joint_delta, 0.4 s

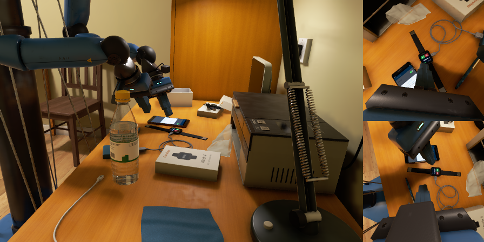R joints -26 -7 100 28 -72 -76, 390 49 104, 13 56 -82, 97 9 22, 0. L joints -3 -19 104 15 -54 132, 425 154 61, 51 -23 -83, -66 -72 -21, 0. Torso joints 753. Base. Camera 745 -676 351, -29 90 -34, 95 32 4

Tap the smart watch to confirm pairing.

R499500500499500502500 L483490502483526539500 B500500500
